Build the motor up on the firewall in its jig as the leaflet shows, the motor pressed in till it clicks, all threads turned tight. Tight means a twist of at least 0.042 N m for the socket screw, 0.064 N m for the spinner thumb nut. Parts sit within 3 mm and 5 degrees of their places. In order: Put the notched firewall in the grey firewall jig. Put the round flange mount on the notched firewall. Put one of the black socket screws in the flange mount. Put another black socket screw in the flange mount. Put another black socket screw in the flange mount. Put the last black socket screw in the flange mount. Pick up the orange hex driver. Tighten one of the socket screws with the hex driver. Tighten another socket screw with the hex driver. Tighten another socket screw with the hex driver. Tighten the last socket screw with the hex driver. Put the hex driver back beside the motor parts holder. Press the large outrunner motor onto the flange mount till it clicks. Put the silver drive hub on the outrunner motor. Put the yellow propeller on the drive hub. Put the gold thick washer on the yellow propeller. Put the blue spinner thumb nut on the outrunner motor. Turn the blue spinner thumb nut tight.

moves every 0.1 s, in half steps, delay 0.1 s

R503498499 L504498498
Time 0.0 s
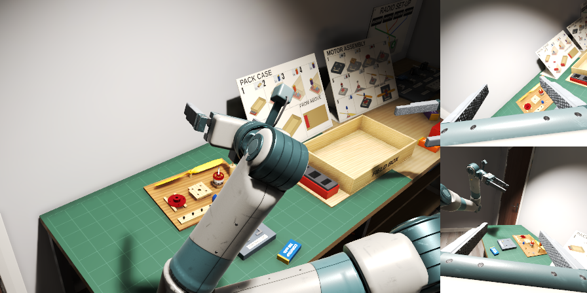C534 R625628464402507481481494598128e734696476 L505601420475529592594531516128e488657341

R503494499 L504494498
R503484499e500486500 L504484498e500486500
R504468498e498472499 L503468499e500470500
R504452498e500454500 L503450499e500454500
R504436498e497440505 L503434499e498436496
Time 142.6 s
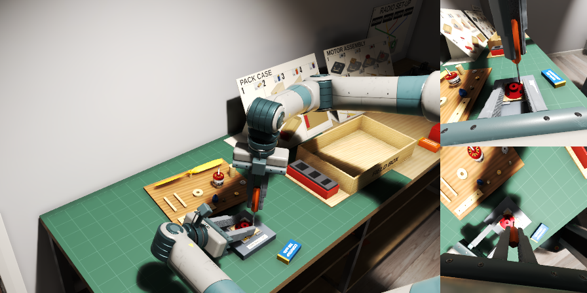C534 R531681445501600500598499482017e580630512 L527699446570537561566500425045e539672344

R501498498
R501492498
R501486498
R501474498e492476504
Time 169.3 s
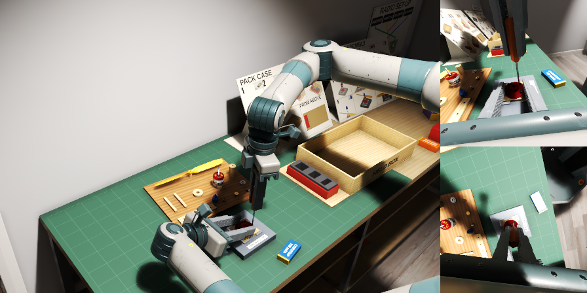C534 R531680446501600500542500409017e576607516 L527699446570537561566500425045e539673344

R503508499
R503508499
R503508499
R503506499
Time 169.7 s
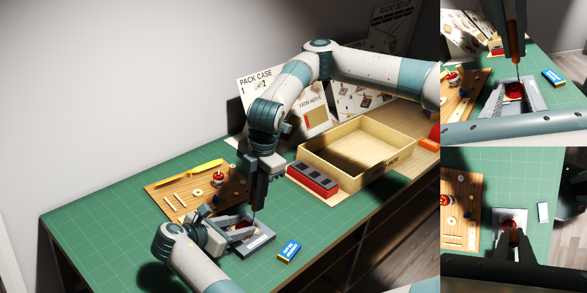C534 R531682446501600500558500418017e576607516 L527699446570537561566500425045e539673344

R501506498
R501506498500506500500
R501506498500534500500
R501506498500568500500e502508501
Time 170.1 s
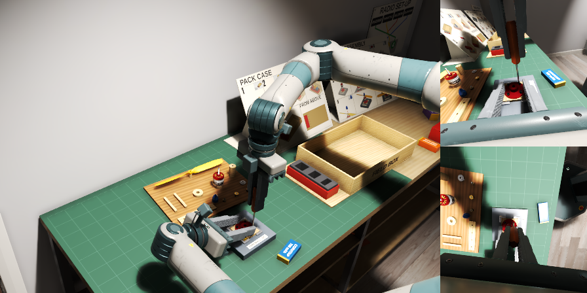C534 R531682446501600500555500416017e576608516 L527699446570537561566500425045e539672344

R501506498500598500500
R501506498500612500500
R501506498500618500500
R499506497500620500500
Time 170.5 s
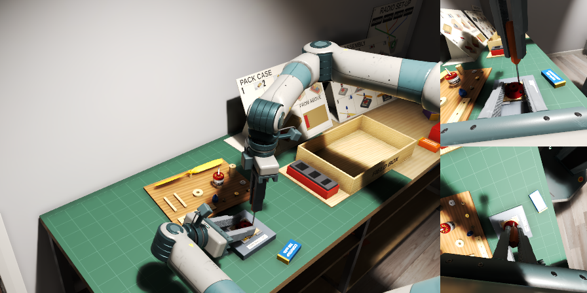C534 R531682446501600500506500400017e576609516 L527699446570537561566500425045e539673344

R499506497502620501500
R501506498502616501500
R501506498501586503500
hold
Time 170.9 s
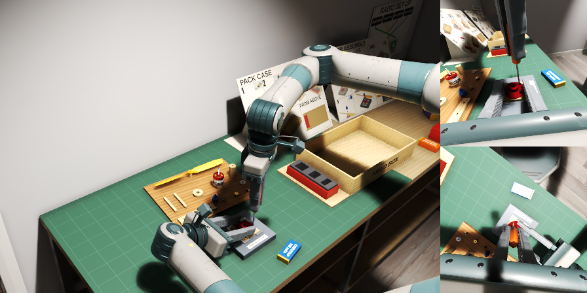C534 R531682445501600500449501414017e577611516 L527699446570537561566500425045e539673344

R500506500499524502500
hold
hold
hold
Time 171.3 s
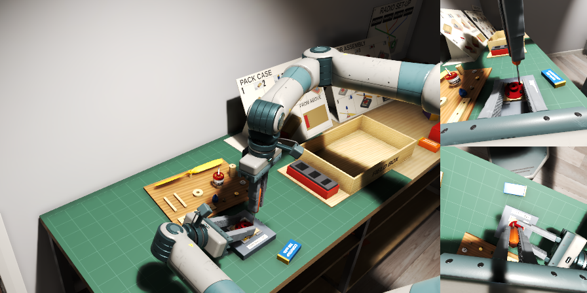C534 R531682445501600499441500419017e577612516 L527699446570537561566500425045e539673344

R500500500502540501500
R500500500502578501500e499506497
R500500500502612501500
R500500500503626499500
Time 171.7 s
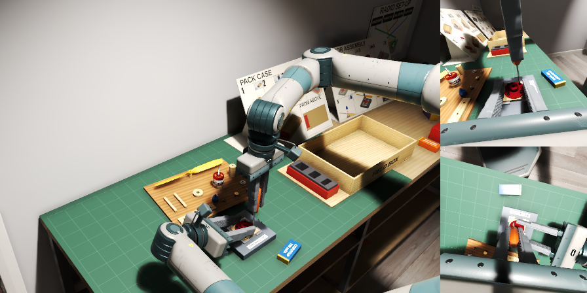C534 R531682445501600499420500440017e577613516 L527699446570537561566500425045e539672344

R500500500503632499500
R502500501503626499500
R502500501502594501500
R502500501502556501500
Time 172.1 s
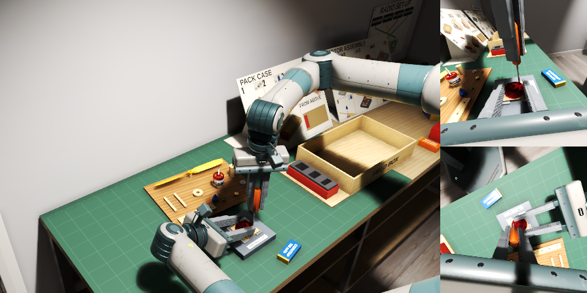C534 R531682445501600499400501501017e578616516 L527699446570537561566500425045e539672344

hold
hold
hold
hold
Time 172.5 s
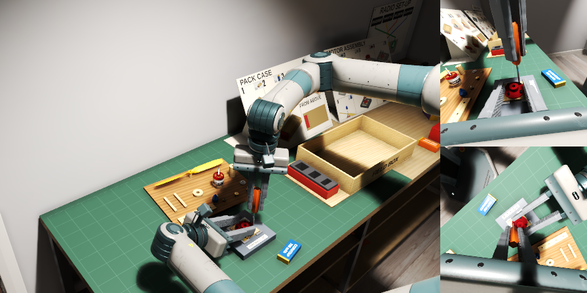C534 R531682445500600499401500511017e578616516 L527699446570537561566500425045e539672344

R502500501503538499500
R502500501503578499500
R502500501503612499500
R503500499503626499500e499516494
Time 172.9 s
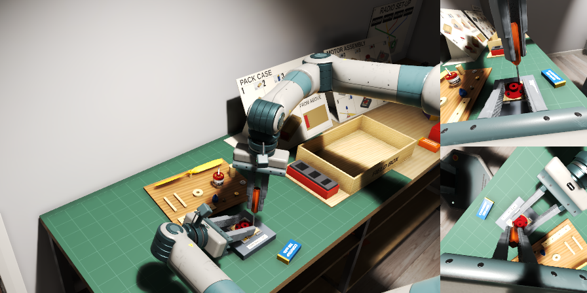C534 R531682445500600499408501540017e578618516 L527699446570537561566500425045e539672344

R503500499503630499500
R503500499501626498500
R503500499501592498500
R503500499501556498500
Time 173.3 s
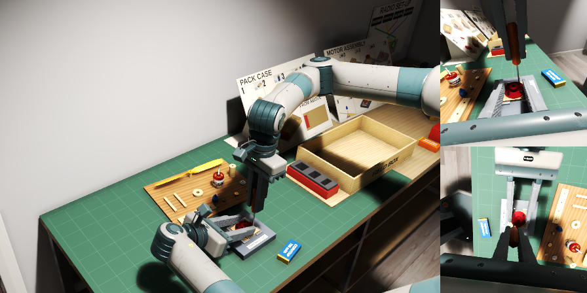C534 R531682446500600499451500587017e579620516 L527699446570537561566500425045e539673344

hold
hold
hold
hold
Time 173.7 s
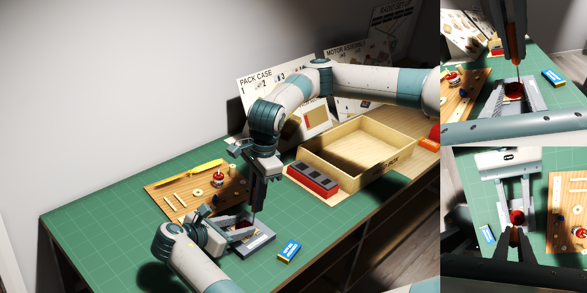C534 R531682446500600500460500592017e579620515 L527699446570537561566500425045e539673344

R503500499501538498500
R503500499501578498500
R503500499501612498500
R503500499501626498500
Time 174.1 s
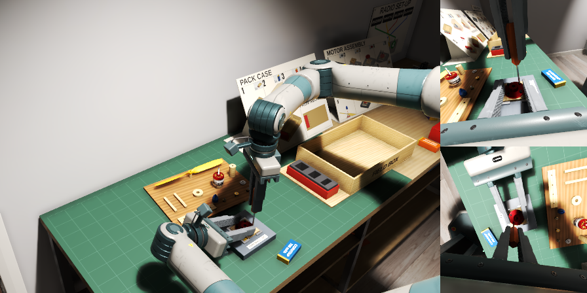C534 R531682446500600500497500600017e579622515 L527699446570537561566500425045e539673344

R503500499501630498500e500518493
R503500499501626498500
R504500498499594497500
hold
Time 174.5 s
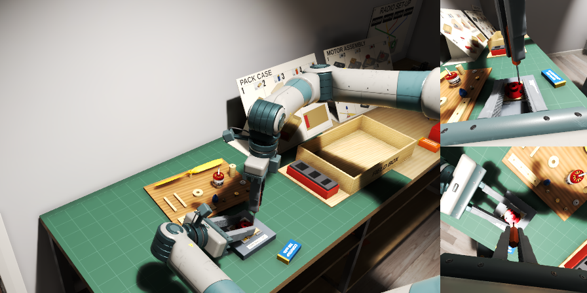C534 R531682446500600500551500586017e579625514 L527699446570537561566500425045e539672344

hold
hold
hold
hold
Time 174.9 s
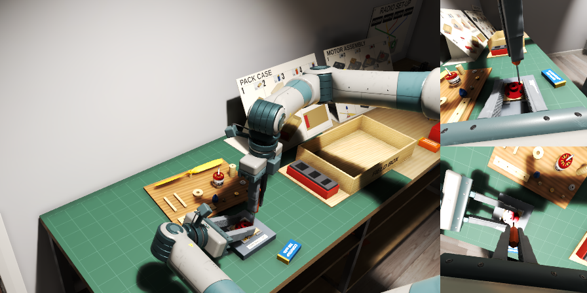C534 R531682446500600500560500580017e579625514 L527699446570537561566500425045e539672344

R502500497498538499500
R502500497499578497500
R502500497501612498500
R502500497501626498500e498508496
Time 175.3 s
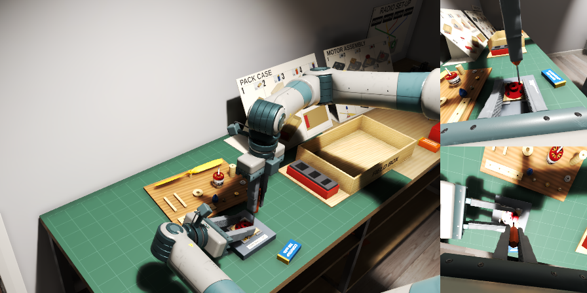C534 R531682446500600500580500560017e580627514 L527699446570537561566500425045e539672344

R502500497500630500500e499496502
R502500497498624499500
R502500497498594499500
hold
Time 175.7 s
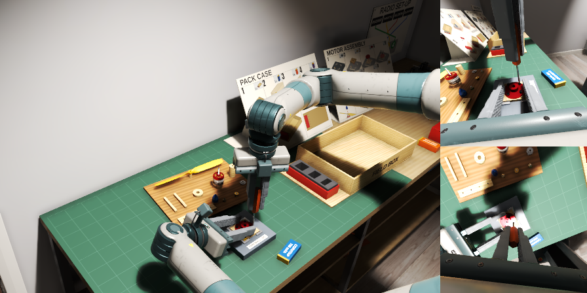C534 R531682446500600500600500495017e580627514 L527699446570537561566500425045e539673344

hold
hold
R501500498
hold
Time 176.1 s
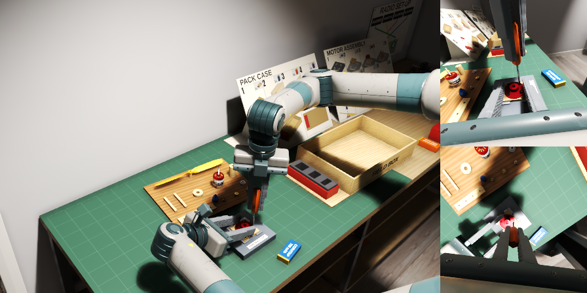C534 R531682446500600500599500489017e580627514 L527699446570537561566500425045e539673344

hold
R501496498
R501494498
R501488498
R501484498500494500500
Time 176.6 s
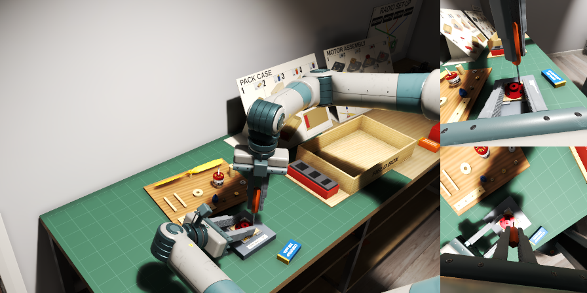C534 R531682446501600500599499489017e580627514 L527699446570537561566500425045e539673344

R501484498500458500500
R501484498500416500500
R501488498499380502500
R503492499499362502500e496470507 L503502499
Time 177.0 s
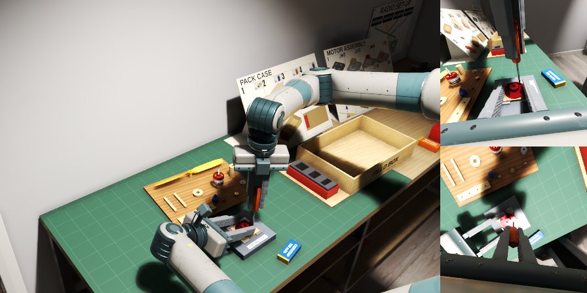C534 R531680446501600500598499521017e579625514 L527699446570537561566500425045e539673344

R501498498499356502500e496470507
R501500498499354502500
R501498498499354502500
R503498499500354500500
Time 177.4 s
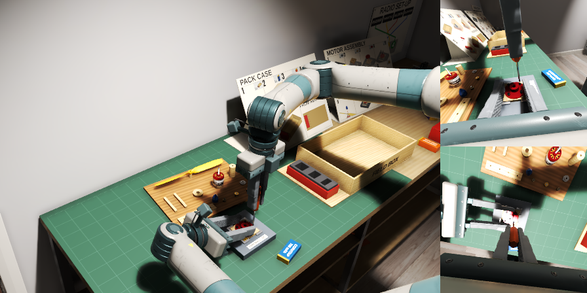C534 R531680446500600500548500588017e579621515 L527699446570537561566500425045e539672344

R503498499500352500500
R501498498500352500500
R501500498500352500500
R501498498499354502500
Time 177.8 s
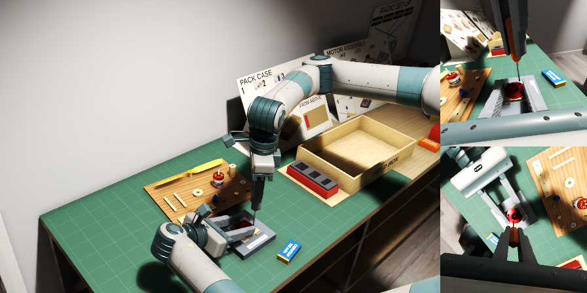C534 R531681446500600500481500598017e578618516 L527699446570537561566500425045e539672344

R501498498497354501500
R501498498497352501500
R501498498500352500500e494478501
R501498498500352500500
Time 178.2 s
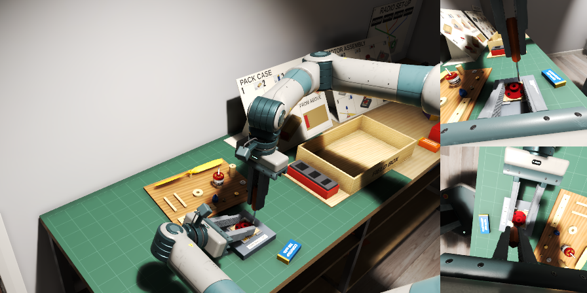C534 R531681446500600500413500549017e578615516 L527699447570537561566500425045e539672344

R502498497500352500500
R502498497500352500500
R501498498500352500500
R501496498499352502500
